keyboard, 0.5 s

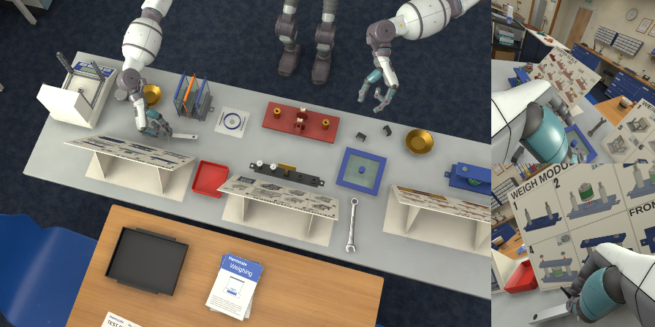R -429 1877 837, 78 57 -26, -39 11 -91, 0, tips 20 50 152, 25 67 155, 9 54 85. L 352 1685 844, -53 58 -62, -76 0 65, 27, tips 21 -25 153, 22 -91 155, 9 -54 92. Base. Camera 1933, -6 94 34, 100 6 0

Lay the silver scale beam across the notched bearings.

R> d24 r78 w2 thumb 1 0 0 middle 0 1 -4 L> x1
